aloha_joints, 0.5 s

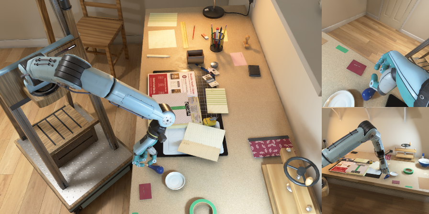R joints 2 58 36 88 118 -82 11, 836 24 80, 34 -15 -93, -56 -82 -7, 5, tips 17 33 107, 18 61 108, 6 44 74, -10 40 66, -21 39 60. Torso joints 608. Camera 1384 -360 1152, -51 45 -73, 70 71 -5
[0.040, 1.010, 0.621, 1.538, 2.051, -1.427, 0.193, 0.05, 0.017, 0.033, 0.107, 0.018, 0.061, 0.108, 0.006, 0.044, 0.074, -0.010, 0.040, 0.066, -0.021, 0.039, 0.060, 0.608]

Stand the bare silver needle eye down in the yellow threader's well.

[0.036, 1.130, 0.576, 1.335, 2.119, -1.565, 0.101, 0.05, 0.017, 0.032, 0.107, 0.018, 0.061, 0.108, 0.006, 0.044, 0.074, -0.010, 0.040, 0.066, -0.021, 0.039, 0.060, 0.608]
